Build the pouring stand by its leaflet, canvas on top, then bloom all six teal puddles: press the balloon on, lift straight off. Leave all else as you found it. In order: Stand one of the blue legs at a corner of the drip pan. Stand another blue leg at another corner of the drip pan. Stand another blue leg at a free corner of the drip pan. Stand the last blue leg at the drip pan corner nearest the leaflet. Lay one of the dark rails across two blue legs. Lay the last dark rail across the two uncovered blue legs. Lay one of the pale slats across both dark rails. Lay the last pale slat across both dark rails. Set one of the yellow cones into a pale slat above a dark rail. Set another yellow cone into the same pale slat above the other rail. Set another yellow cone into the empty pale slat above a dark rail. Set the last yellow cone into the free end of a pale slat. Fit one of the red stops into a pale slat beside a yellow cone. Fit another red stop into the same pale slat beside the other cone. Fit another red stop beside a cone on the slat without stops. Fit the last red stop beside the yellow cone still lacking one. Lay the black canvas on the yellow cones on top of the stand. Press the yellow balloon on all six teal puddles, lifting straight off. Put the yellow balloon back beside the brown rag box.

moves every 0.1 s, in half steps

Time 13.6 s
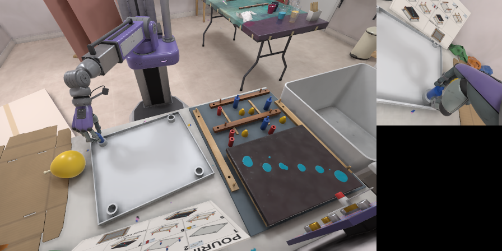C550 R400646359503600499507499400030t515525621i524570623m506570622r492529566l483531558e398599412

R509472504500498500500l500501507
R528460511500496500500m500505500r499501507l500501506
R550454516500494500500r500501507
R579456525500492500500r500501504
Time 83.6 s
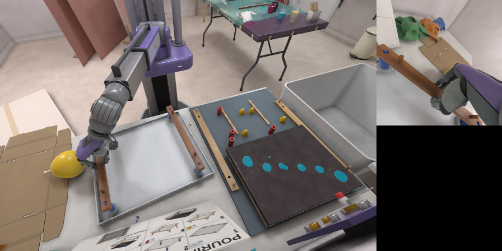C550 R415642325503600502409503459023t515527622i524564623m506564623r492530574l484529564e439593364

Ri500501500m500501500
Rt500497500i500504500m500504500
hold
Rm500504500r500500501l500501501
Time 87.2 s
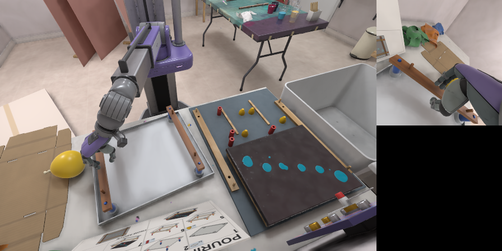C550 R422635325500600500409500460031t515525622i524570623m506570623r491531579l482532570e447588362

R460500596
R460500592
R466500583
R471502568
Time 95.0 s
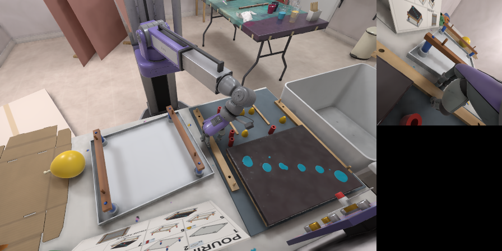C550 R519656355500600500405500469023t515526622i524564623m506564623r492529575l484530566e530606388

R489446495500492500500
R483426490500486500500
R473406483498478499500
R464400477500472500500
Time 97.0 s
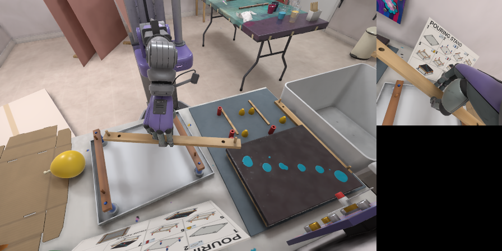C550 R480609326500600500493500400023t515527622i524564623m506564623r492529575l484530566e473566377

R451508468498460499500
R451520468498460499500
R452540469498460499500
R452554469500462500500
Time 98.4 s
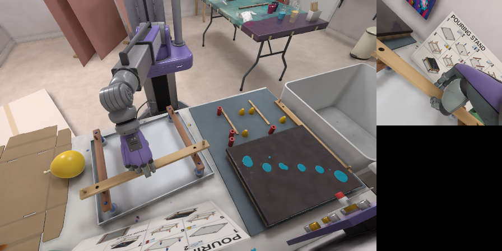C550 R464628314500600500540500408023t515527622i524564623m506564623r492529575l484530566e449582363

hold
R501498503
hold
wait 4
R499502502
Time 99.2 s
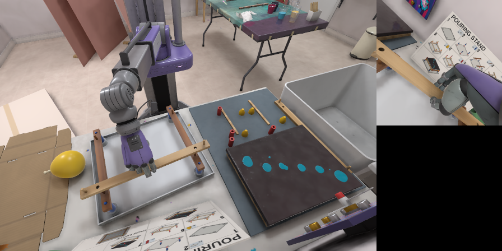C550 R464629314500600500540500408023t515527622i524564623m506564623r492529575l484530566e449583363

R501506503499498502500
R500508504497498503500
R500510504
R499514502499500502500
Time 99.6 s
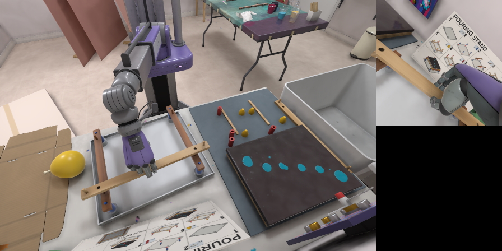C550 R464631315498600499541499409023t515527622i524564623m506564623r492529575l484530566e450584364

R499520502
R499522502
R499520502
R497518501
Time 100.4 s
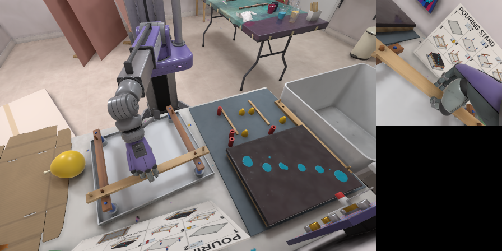C550 R464638314498600499541500409023t515527622i524564623m506564623r492529575l484530566e450591364

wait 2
Rt501511497i499495499m500494498r500500499l500500501
Rt500501500i500501500m500501500r500500499l500500499
Rt500499500r500500499l501500500
Rm500501500r499500500l501500500
Rt500499500i500501500r500500501
Rm500501500r500499500
Rt500495500i500505500m500505500r500500499l500500501
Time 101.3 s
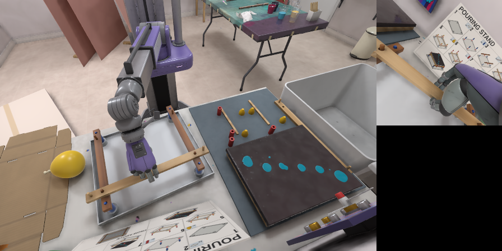C550 R464638314498600499541500409028t515524622i524567623m506566623r492529576l484529566e450591364

Rt500492499i500509500m500510499r500501501l499502503
Rt500491500i500511500m500512499
Rt500495500l499502503
Ri500504500r500501501l500502503
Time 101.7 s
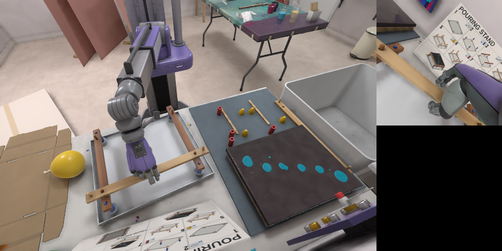C550 R464638314498600499541500409048t515516622i524578623m506578623r492530577l482531568e450591364

Rl500501502
Ri500501500l500501502
hold
R499496502
hold
R499494502
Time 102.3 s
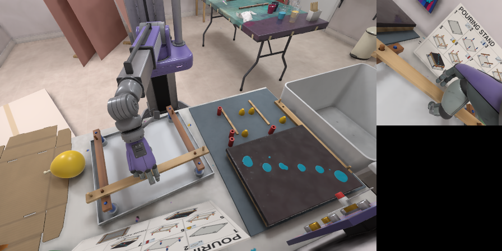C550 R464638314498600499541500409049t515515622i524579623m506580623r492531578l482532570e450591364

R499492502
R501486503
R503478503500498500500
R516466509500494500500
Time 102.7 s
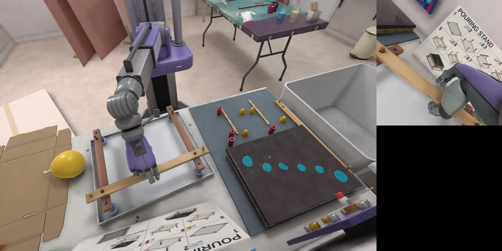C550 R464636315498600499542500409049t515515622i524579623m506580623r492531578l482532570e450589364

R535456519498490499500
R560454532500484500500
R582460542500478500500
R596468549501474498500
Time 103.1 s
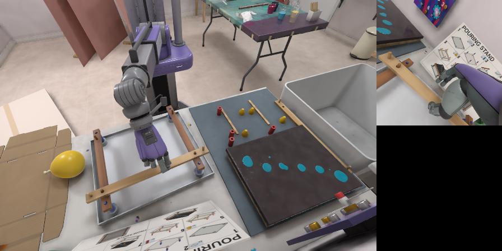C550 R475628320498600498551500414049t515515622i524579623m506580623r492531578l482532570e457582368

R603478554501470498500
R606486556501470498500
R607490554501470498500
R609494555501470498500
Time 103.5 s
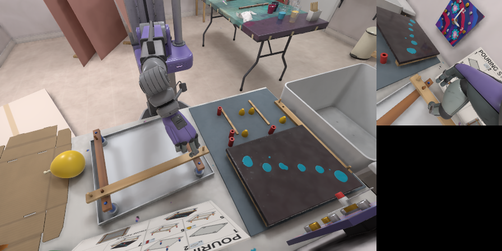C550 R496625331498600498567500426049t515515622i524579623m506580623r492531578l482532570e471580375

R606498556501470498500
R606500556501470498500
R606502553501470498500
R606504553501470498500
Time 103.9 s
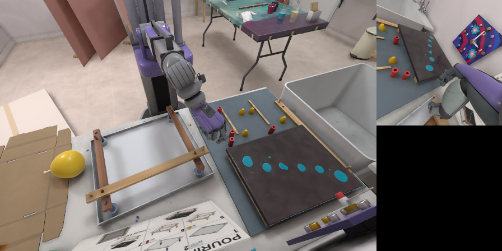C550 R518625342499600498581500441049t515515622i524579623m506580623r492531578l482532570e486580380

R606504556501470498500
R605504555503470499500
R607504554503470499500
R607506554501470498500
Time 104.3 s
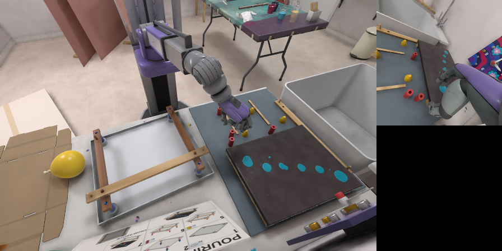C550 R537626352499600499590500457049t515515622i524579623m506580623r492531578l482532570e503581385

R605506555501470498500
R605506555501470498500
R604506552501470498500
R606508553501470498500
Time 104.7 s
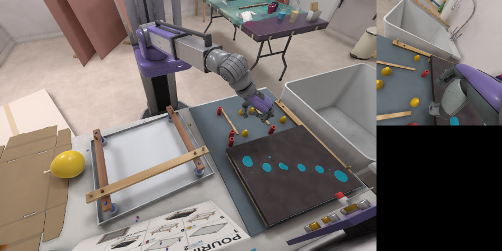C550 R558628363500600499597500477049t515515622i524579623m506580623r492531578l482532570e520582389

R605508555501470498500
R603510554501472498500
R604512552501470498500
R604516552501470498500
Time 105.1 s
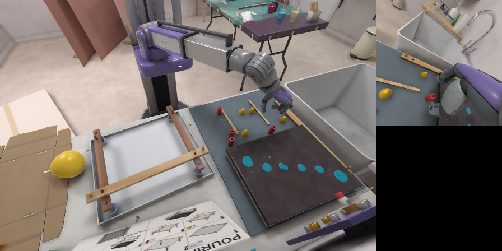C550 R582630376500600499600500500049t515515622i524579623m506580623r492531578l482532570e539584392

R604520552501470498500
R601526553500472500500
R601530553502472501500
R592534549501474498500
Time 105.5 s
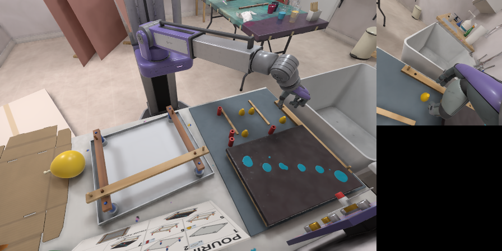C550 R603636387499600500598501520049t515515622i524579623m506580623r492531578l482532570e559588395

R575538539501478498500
R550538525501486498500
R526530514
R510520507501498498500
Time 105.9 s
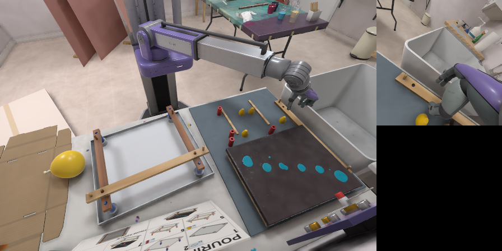C550 R615644392500600500595500531049t515515622i524579623m506580623r492531578l482532570e571595397

R500508504
R499500502
hold
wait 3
R496496500
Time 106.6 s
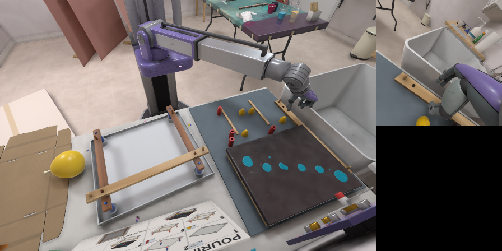C550 R615645393500600501595500531049t515515622i524579623m506580623r492531578l482532570e571596397

hold
R496496500
hold
hold
R497512501t500503500i500496500m500497500
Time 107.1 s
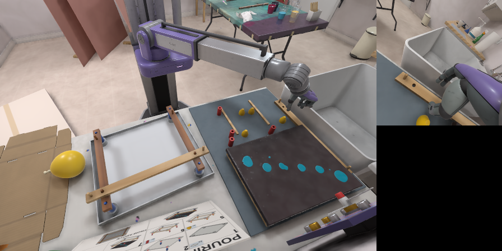C550 R615645393500600501595500531049t515515622i524579623m506580623r492531578l482532570e571596397

R497528501t500507500i500493500m500494500
R497540501t500510500i500490500m500491500
R497540501497498501500t500509500i500489500m500490500
R497534501t500508500i500496500m500491500
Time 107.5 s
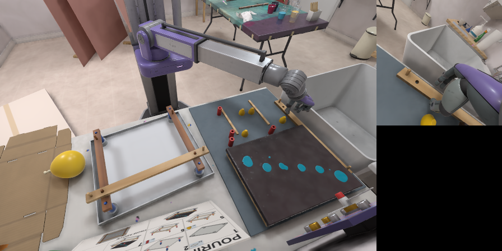C550 R615652393500600500595500531031t515524622i524569623m506570623r492531578l482532570e571603397

R497524501500500500500t500502500i500496500m500496500
R497514501t500503500i500497500m500497500
R497508501t500502499i500498500m500499500
Rt501508498i499497499m500496499r500499498l501500499
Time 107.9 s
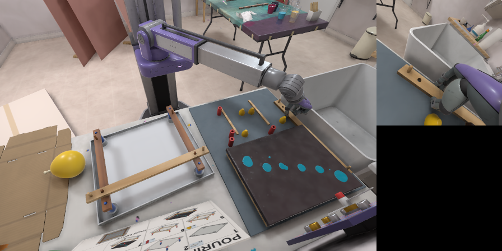C550 R615656393500600500595500532026t515527622i524567623m506567623r492531578l482532570e571606397

Rt501511497i499495499m500494498r500499496l501500498
Rt501512497i499494499m500493498l501499497
Rt501513497i499493499m500492498r500499496l501499497
Rt501514496r500499496
Rm500492497l502498501
hold
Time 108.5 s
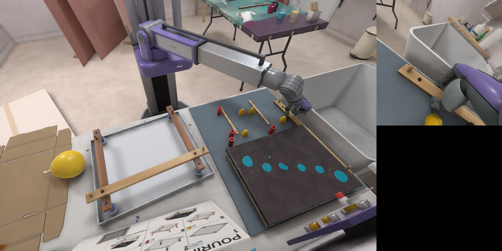C550 R615656393500600500595500531024t515528622i524566623m506566623r492530573l483530566e571606397

Rl502499503
Rl502499504
hold
Rl502500505
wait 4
R497488501
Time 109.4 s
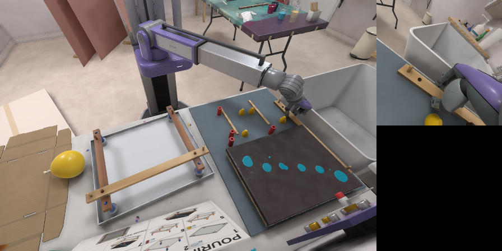C550 R615656393500600500595500531024t515528622i524566623m507566623r492530574l483527571e571606397

R497478501
R497462501
R497452501
R497444501
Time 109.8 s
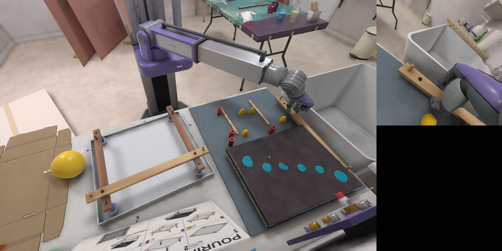C550 R615651393500600500595500531024t515528622i524566623m507566623r492530574l483527571e571601397

R499446502
R499458502
R499468502
R497482501
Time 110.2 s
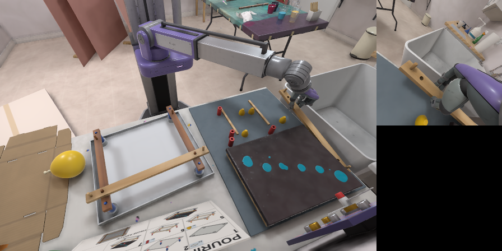C550 R615642393500600500595500531024t515528622i524566623m507566623r492530574l483527571e571594397

hold
hold
hold
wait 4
R497488501
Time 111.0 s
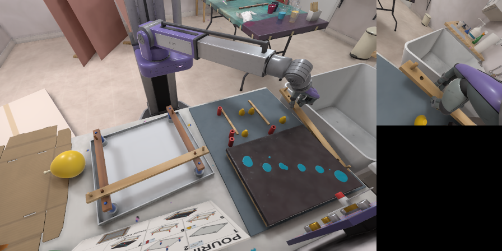C550 R615641393500600500595500531024t515528622i524566623m507566623r492530574l483527571e571593397

R497480501
R497468501
R497458501
R499452502
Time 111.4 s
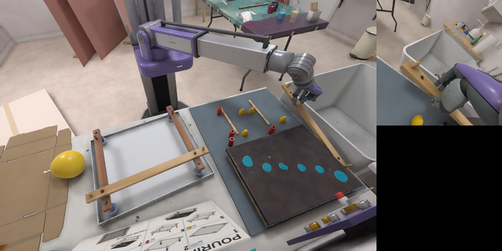C550 R615635393500600500595500531021t515529622i524567623m506562621r492530574l483527571e571588397

R499454502m500497499l501501502
R497464501
R497474501
R497486501
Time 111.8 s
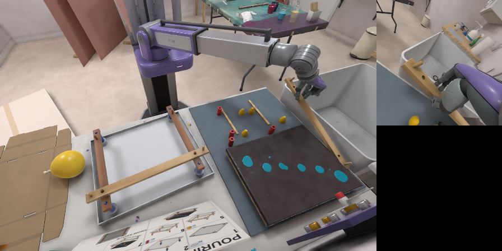C550 R615629393500600500595500531021t514529622i524567623m507562622r492530573l482528572e571582397

hold
Ri499492498
hold
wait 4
R494502508498500499500
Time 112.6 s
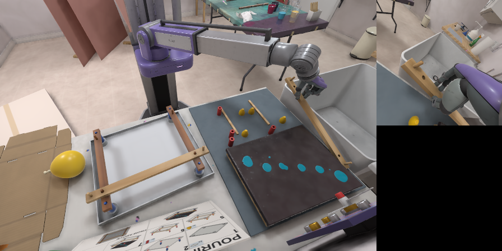C550 R615629393500600500595500531021t514529621i524567623m507563622r492530573l482528573e571582397

R492510516495500497500
R490520526491500496500
R487528534488500497500
R484536543486500496500
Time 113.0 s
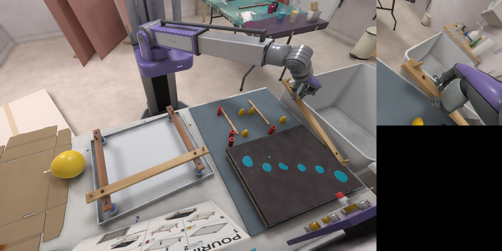C550 R613633397502600495595500531021t514529621i524567623m507563622r492530573l482528573e568586404

R483540547485500495500
R483544552483500494500
R483546552483502494500
R483544552483502494500
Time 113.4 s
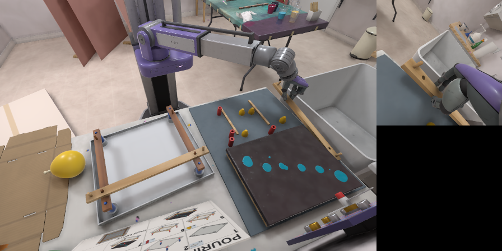C550 R610642406505599484595500531021t514529621i524567623m507563622r492530573l482528573e563594418

R484544550483500494500
R484538543485500495500
R487532538488500497500
R489526534490500498500
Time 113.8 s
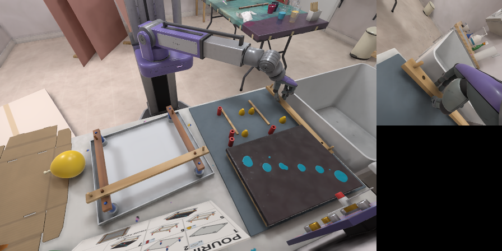C550 R608650415509596474595500531021t514529621i524567623m507563622r492530573l482528573e557602430

R491522529492500498500
R491516524495500497500
R493510519496500498500
R493504515496500498500
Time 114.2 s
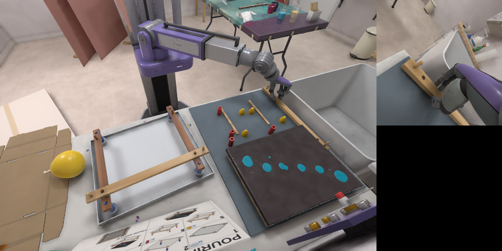C550 R606654419510595470595500531021t514529621i524567623m507563622r492530573l482528573e555606437

R496502509
R496500505
hold
hold
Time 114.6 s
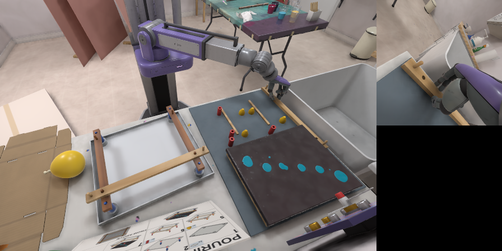C550 R606655420510594469595500531021t514529621i524567623m507563622r492530573l482528573e554607438

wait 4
Rt501506498i499496499m500498499l501500501
Rt499500500i499500500m500501500r500500501l500500501
Rt500499500i500501500r500500501l500500499
Rt500499500m500501500r500500499l500500499
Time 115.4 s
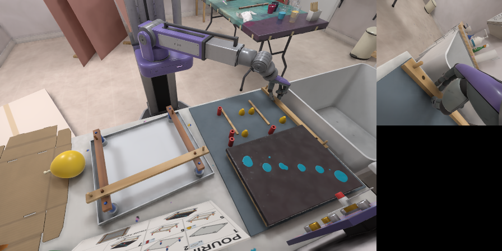C550 R606655420510594469595500531023t514528622i524569623m507563622r492530573l481527573e554606438

Rt500499500i500501500m500501500r500500499
Rt500498500i500502500m500504500r500500501l501501500
Rt501494500i500505500m500508501r499501503l500502498
Rt501491500i500508500m500511501l500502497
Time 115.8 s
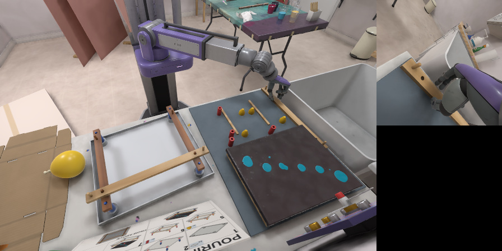C550 R606655420510594469595500531032t514524622i524572623m507569622r492530574l481528571e554606438

Rt501489500i500510500m500512501r499501503l500503499
Rt500491500i500508500m500510500r500501503l501502500
hold
Rl501501500
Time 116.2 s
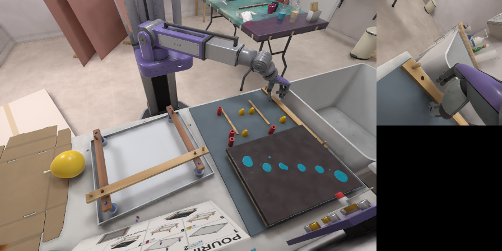C550 R606655420510594469595500531053t514514622i524581623m507581623r492532578l481531570e554606438

Rl501501500
Rm499500500l501501500
Rl501501500
hold
R497494501
R498492499
R500486500
